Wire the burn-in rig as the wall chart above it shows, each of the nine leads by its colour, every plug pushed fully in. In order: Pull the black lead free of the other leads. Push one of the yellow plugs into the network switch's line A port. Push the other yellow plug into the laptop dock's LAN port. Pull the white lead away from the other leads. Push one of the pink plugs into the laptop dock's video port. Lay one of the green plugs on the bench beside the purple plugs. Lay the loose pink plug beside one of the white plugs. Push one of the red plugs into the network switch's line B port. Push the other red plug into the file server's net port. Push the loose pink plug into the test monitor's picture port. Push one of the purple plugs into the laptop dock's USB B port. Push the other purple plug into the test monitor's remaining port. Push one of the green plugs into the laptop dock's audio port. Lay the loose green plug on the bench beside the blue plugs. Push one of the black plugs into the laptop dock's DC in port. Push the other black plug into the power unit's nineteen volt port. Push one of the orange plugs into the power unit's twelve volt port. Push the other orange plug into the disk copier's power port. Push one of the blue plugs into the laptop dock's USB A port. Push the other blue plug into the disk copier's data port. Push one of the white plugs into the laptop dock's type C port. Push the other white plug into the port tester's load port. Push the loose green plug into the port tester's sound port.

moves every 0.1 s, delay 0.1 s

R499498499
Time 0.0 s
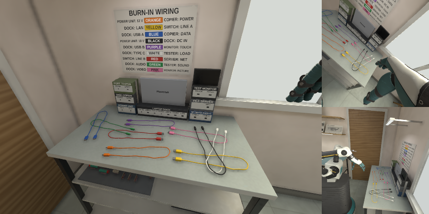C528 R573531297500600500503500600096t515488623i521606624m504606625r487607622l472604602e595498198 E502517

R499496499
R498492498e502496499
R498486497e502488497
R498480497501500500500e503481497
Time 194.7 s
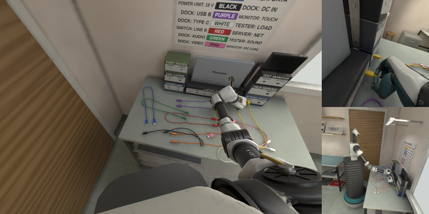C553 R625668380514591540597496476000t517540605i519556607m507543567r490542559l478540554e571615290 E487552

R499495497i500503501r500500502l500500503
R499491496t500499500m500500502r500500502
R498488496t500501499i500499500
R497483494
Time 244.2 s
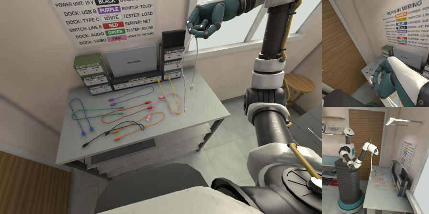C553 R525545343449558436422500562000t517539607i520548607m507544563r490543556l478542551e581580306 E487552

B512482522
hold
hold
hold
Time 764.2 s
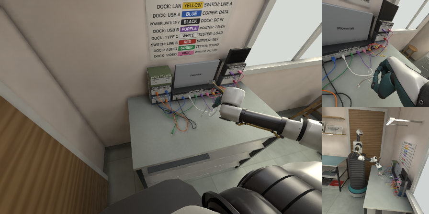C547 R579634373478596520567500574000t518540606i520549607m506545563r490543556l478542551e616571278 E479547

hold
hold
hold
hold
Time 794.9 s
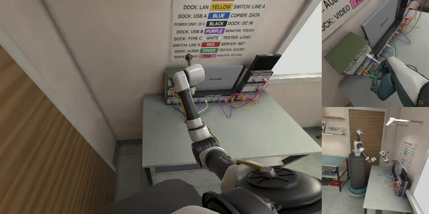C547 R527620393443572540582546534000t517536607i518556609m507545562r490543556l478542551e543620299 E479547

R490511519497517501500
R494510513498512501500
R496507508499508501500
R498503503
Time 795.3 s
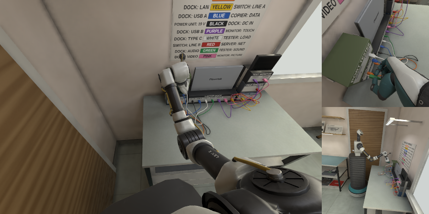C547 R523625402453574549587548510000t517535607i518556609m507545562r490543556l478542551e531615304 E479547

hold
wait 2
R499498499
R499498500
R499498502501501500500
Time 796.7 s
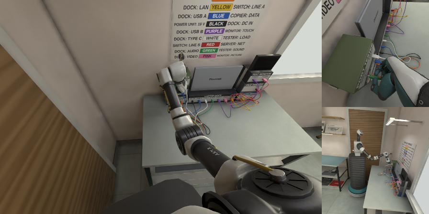C547 R523626407455573552587549506000t516536606i518556609m507545562r490543556l478542551e529612307 E479547

hold
hold
hold
R498497501
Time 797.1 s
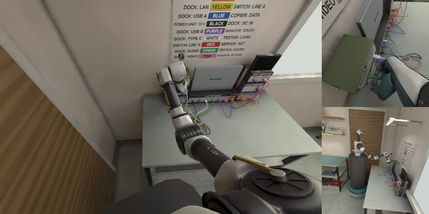C547 R523627407455573552587549506000t517536606i518556609m507545562r490543556l478542551e529612307 E479547

R498496503
R498496505
R498496507501500500500
R498496507
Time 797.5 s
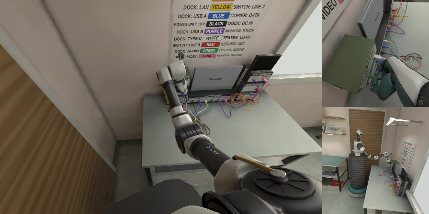C547 R523626408455573552587549506000t517535606i518556609m507545562r490543556l478542551e529611308 E479547

R498495508i505479483
R498496509t505519489
R498497510
R498497509
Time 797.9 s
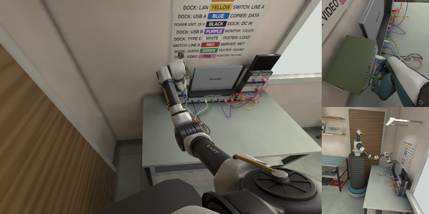C547 R522626411456573552587549506000t515536606i519556609m507545562r490543556l478542551e528609310 E479547

hold
hold
Rt507520488i505480484
Rt505516492i503484489
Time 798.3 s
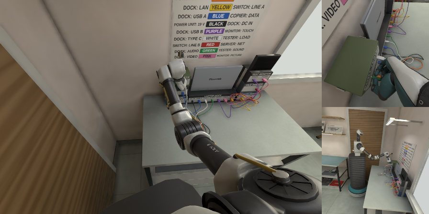C547 R523626412456573552587549506000t515535607i519555608m507545562r490543556l478542551e528608310 E479547

R498498501t502506498i501494497
R500498497t499499500i500501500
R500499496t499496501i500503500
R500499495i500503500
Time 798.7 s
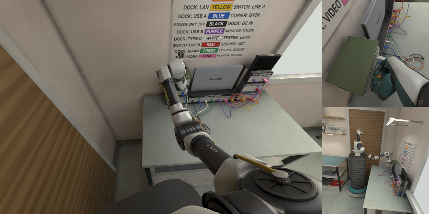C547 R523626411455572552587549507000t516535607i519556608m507545562r490543556l478542551e528609309 E479547

R498500490t499497500
R497502485t500500499i499503500m500500501r500499501l500500501
R496504484t501502499m500499506r500498503l501498503
R497503487t502502499m500500507r500499503l501497504
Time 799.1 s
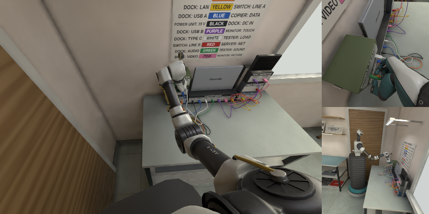C547 R522627408455573552587549507006t515531607i519559608m507545562r490543556l478542551e529611307 E479547

R498501493m500500506r500499506l500499504
R499499497m500500506l500500503
Rt501500500m500499504l500500503
Rt501504500i501495500m500499504r500499504l501499504
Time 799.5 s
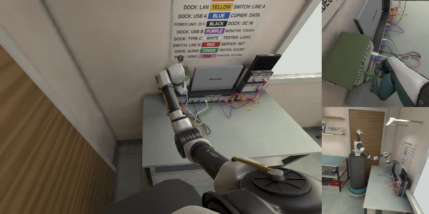C547 R522628405455573552587549507004t517533606i518561608m507544571r490541562l478540556e529614304 E479547

Rl501499503
Rt500504500i500494500
Ri501494499
Ri501494499
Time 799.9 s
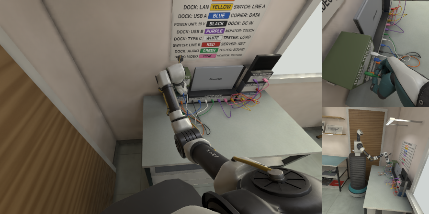C547 R522628405455573552587549507000t518537606i519556608m507543574r490540566l479539560e529614304 E479547

Rt500498500i500498499
Rt501507495i502491494m500501498r500500498l500500498
Rt502516490i503484489m500500497r500500497
Rt503521487i503480485m500500497r500500497l501500497
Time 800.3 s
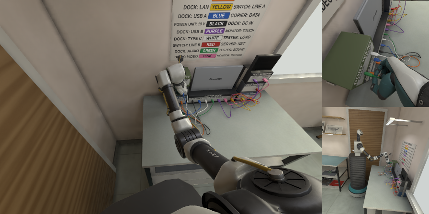C547 R522628405455573552587549507000t518537606i520553608m507543574r490540566l479539559e528614304 E479547

R499497499m500500497r500500497
Rm500500497r500500497l501501497
Rt503517490i504483488m500500497r500500497
Rt502514492i503486491m500500497r500500497l500500498
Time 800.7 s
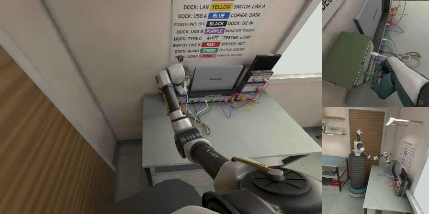C547 R522628405455573552587549507000t518539605i519551607m507544570r490540562l479539556e529614304 E479547

Rt502513492m500500497r500501497l500500498
Rt502512493i503488492m500500497l500500498
Rt501508496i502491495m500500497r500501497l500501498
Rm500500497l500501498
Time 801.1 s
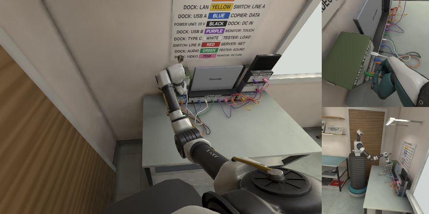C547 R522628405455573552587549507000t517539605i519551607m507544566r490541558l479540553e528614304 E479547

R499499500m500501498r499501499
R499498502i502490494l500501499
R499498504t502510495i502489493r500502499
R499497505t502513493i503487491
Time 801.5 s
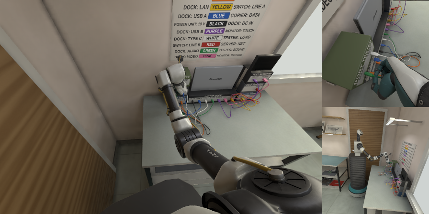C547 R521628405455573552587549507000t517538606i519552608m507544563r490541556l478541551e528614305 E479547

R499497507t503515492i503485490
R498497508t503516490i503484488
R498497508t504518489i504482487
Rt505520488i505481485
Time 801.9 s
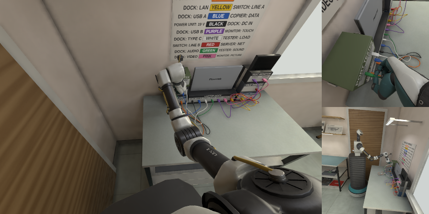C547 R522628407455573552587549506000t516539605i519552608m507545563r490543556l478541551e528612307 E479547

hold
Rt505519489
hold
R498497504t505516491i504483488r499500501l500500501
R499497500500500500500t504507496i502493494m500500502r500499504l500500503
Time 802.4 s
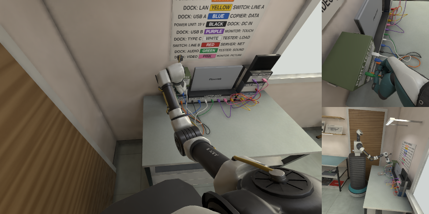C547 R522628407456573552587549506000t515540604i519552607m507545563r490543556l478541551e528612307 E479547

R499498498t502496501i499506499m499499508r500498508l501498507
R498498498t502492502i499511500m499499510r500499505l500499505
R499497497t502491503i499511501
Ri499507501m500500504r500500502l500500502
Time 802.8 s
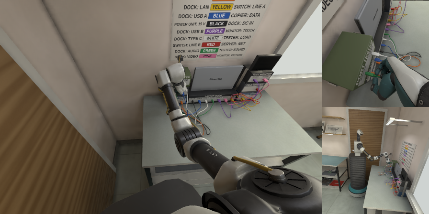C548 R521628405456573552587549506003t517534605i518560607m506543572r490541562l478540557e528613305 E479547

R501494496t500498500i499501500
R503491497t500501500i500499500r500500502
R505487496r500500502
R507483494r500499501l501499501
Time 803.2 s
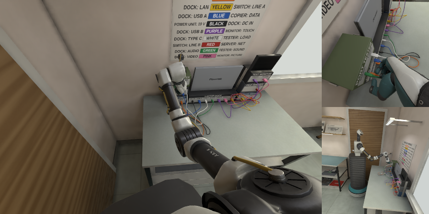C547 R522626405456573552587549506008t518531607i518563608m506543574r490541565l478540559e529613305 E479547

R504481488500498498500t500501499i500498499r500499501
R499481480501495495500t500506497i501494497m500500498r500500499l501500499
R488483471501489492500t500502499i500497499m500501500r500499500l501500500
R477485464501484489500t500506498i501494498m500500498r500500498l500500498
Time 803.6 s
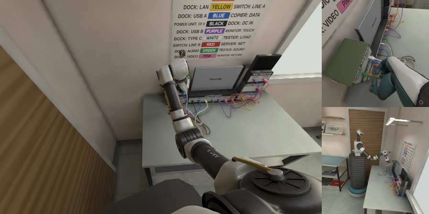C548 R523619399457575550589544511002t518535605i518560606m506543573r490541565l479539559e529614304 E479547

R464488467502480487500t500498502i500502502m500500501r500500501l500500501
R453492477502477486500
R447495494503476485500i499504502
R446497513504477485500
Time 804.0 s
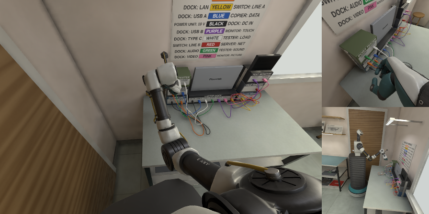C547 R507615387458582539588527539003t518534606i519561608m506543574r490540566l479539559e516618295 E479547

R452499529505480486500
R460498541506484489500
R470498543506489492500
R479498538505492495500
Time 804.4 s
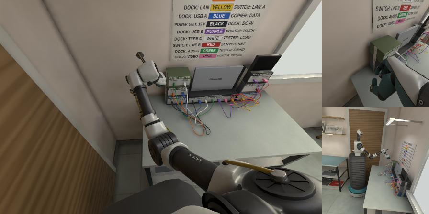C547 R489615401464587534577507563004t518533607i518562608m506543574r490540566l479539560e505610297 E479547

R486498528504495497500
R491497520503497498500
R494497511502498499500
R498498504
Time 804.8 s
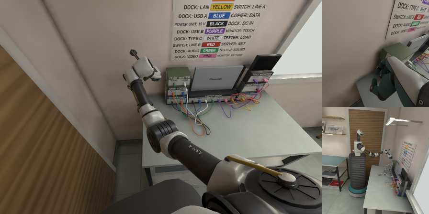C547 R483615412466587535572500569004t518533607i518562608m506543574r490540566l479539560e504601304 E479547

R500499500
hold
hold
hold
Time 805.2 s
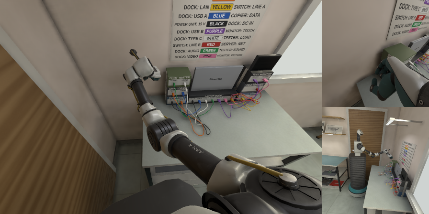C547 R483615413466587535572500569004t518533607i518562608m506543574r490540566l479539560e504600305 E479547

hold
hold
hold
hold
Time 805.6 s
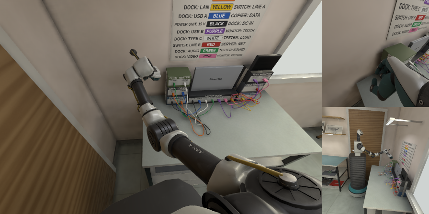C547 R483615413466587535572500569004t518533607i518562608m506543574r490540566l479539560e504600305 E479547

hold
hold
hold
hold
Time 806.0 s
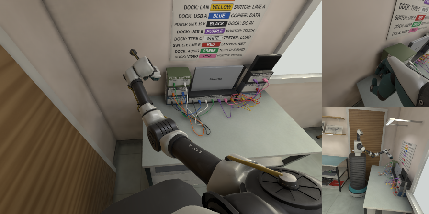C547 R483615413466587535572500569004t518533607i518562608m506543574r490540566l479539560e504600305 E479547

done
